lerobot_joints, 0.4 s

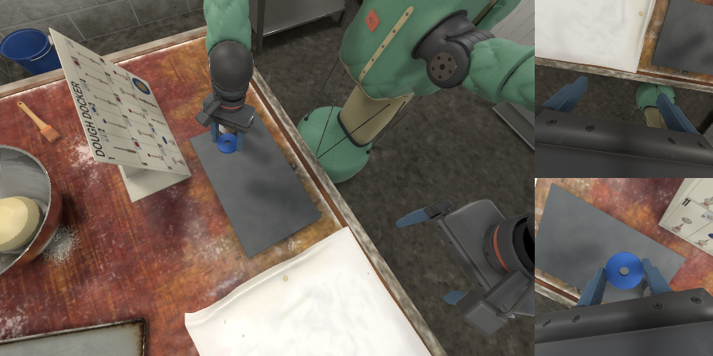R joints 121 9 -116 92 -66 57 30, 779 192 181, 19 18 -96, 70 -72 0, 57. L joints -2 116 17 102 119 -97 18, 604 605 379, 0 0 -100, 0 -100 0, 110. Torso joints 516. Camera 858 502 737, -22 -29 -93, -90 43 8
{"right_j1.pos": 121.4, "right_j2.pos": 8.8, "right_j3.pos": -116.3, "right_j4.pos": 92.0, "right_j5.pos": -66.2, "right_j6.pos": 57.1, "right_j7.pos": 29.9, "right_grip.pos": 51, "left_j1.pos": -2.4, "left_j2.pos": 116.2, "left_j3.pos": 17.3, "left_j4.pos": 101.9, "left_j5.pos": 118.6, "left_j6.pos": -97.3, "left_j7.pos": 18.4, "left_grip.pos": 100, "t1.pos": 515.6}

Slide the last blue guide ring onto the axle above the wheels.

{"right_j1.pos": 123.6, "right_j2.pos": 17.7, "right_j3.pos": -110.8, "right_j4.pos": 96.0, "right_j5.pos": -61.8, "right_j6.pos": 63.8, "right_j7.pos": 10.5, "right_grip.pos": 42, "left_j1.pos": -2.4, "left_j2.pos": 116.2, "left_j3.pos": 17.3, "left_j4.pos": 101.8, "left_j5.pos": 118.6, "left_j6.pos": -97.3, "left_j7.pos": 18.3, "left_grip.pos": 100, "t1.pos": 514.9}
